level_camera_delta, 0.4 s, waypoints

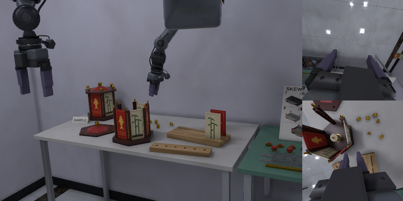R -8 371 1779, -19 97 15, 62 0 78, 26. L -348 166 920, 0 100 0, -84 0 54, 94. Base. Camera 628, -1 23 97, 100 5 0

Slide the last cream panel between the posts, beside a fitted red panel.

R629507427493498491500 L500500500 B500500500
